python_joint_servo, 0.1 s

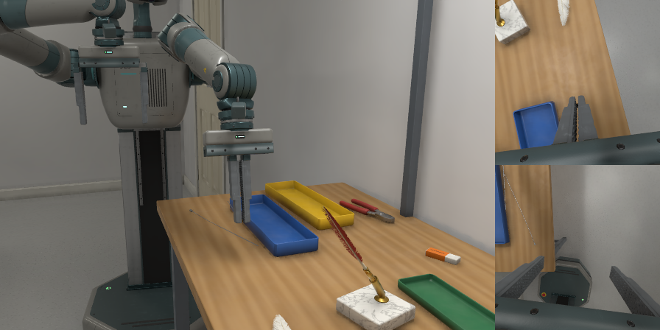R joints 106 22 -89 99 -74 95 -102, 572 -50 251, 0 0 -100, 0 -100 0, 128. L joints 104 -19 134 51 58 57 -19, 856 208 92, 24 1 -97, 5 -100 0, 5. Torso joints 645. Camera 1637 79 383, -96 17 -23, 18 98 0
right.servo_j([1.858, 0.383, -1.556, 1.724, -1.292, 1.650, -1.788])
right.gripper.move(0.128)
left.servo_j([1.822, -0.338, 2.339, 0.893, 1.009, 1.000, -0.332])
left.gripper.move(0.005)
torso.move(0.645)

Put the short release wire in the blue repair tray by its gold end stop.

left.servo_j([1.888, -0.344, 2.361, 1.095, 1.055, 0.935, -0.428])
left.gripper.move(0.000)
